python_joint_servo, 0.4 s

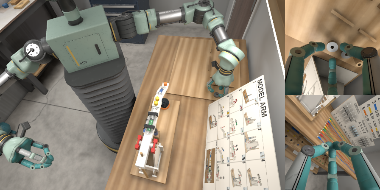R joints 49 68 -43 115 -87 41 -150, 535 -217 227, 55 76 -34, 82 -42 39, 0, tips 0 -8 146, 6 4 147, -7 4 147. L joints 105 84 -116 93 -117 94 98, 386 567 48, 0 0 -100, -46 89 0, 37, tips 0 26 146, 23 -13 146, -23 -13 146. Torso joints 361. Base. Camera 806 132 799, -59 6 -81, 29 95 -13
right.servo_j([0.857, 1.187, -0.750, 2.003, -1.517, 0.724, -2.614])
right.gripper.move(0.000)
right.move_thumb(0.000, -0.008, 0.146)
right.move_index(0.006, 0.004, 0.147)
right.move_middle(-0.007, 0.004, 0.147)
left.servo_j([1.832, 1.460, -2.026, 1.615, -2.042, 1.637, 1.706])
left.gripper.move(0.037)
left.move_thumb(0.000, 0.026, 0.146)
left.move_index(0.023, -0.013, 0.146)
left.move_middle(-0.023, -0.013, 0.146)
torso.move(0.361)
base.move(0.000, 0.000, 0.000)

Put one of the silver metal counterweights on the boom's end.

right.move_thumb(0.000, -0.003, 0.144)
right.move_index(0.002, 0.002, 0.144)
right.move_middle(-0.002, 0.000, 0.144)
left.servo_j([1.772, 1.446, -2.034, 1.600, -2.008, 1.545, 1.742])
left.move_middle(-0.022, -0.013, 0.146)
